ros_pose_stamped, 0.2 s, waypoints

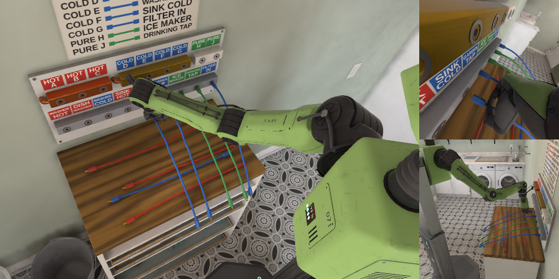R 503 -494 1015, 31 -4 -95, -77 -59 -23, 0, tips 17 37 107, 19 53 109, 7 45 62, -10 44 56. Base. Camera 362 231 1904, -6 -60 -80, -99 -7 13
pose: {position: {x: 0.5026, y: -0.4943, z: 1.0150}, orientation: {x: -0.879, y: 0.449, z: -0.148, w: 0.055}}
gripper: {position: 0.0000}
thumb: {thumb_x: 0.0167, thumb_y: 0.0371, thumb_z: 0.1069}
index: {index_x: 0.0188, index_y: 0.0534, index_z: 0.1093}
middle: {middle_x: 0.0065, middle_y: 0.0453, middle_z: 0.0622}
ring: {ring_x: -0.0101, ring_y: 0.0438, ring_z: 0.0556}
base: {forward: 0.0000, left: 0.0000, turn_left: 0.000}

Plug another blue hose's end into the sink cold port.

pose: {position: {x: 0.5021, y: -0.4947, z: 1.0152}, orientation: {x: -0.879, y: 0.449, z: -0.148, w: 0.054}}
gripper: {position: 0.0001}
thumb: {thumb_x: 0.0187, thumb_y: 0.0506, thumb_z: 0.0988}
index: {index_x: 0.0219, index_y: 0.0393, index_z: 0.0990}
middle: {middle_x: 0.0065, middle_y: 0.0457, middle_z: 0.0621}
ring: {ring_x: -0.0100, ring_y: 0.0429, ring_z: 0.0554}
base: {forward: 0.0001, left: 0.0000, turn_left: 0.001}
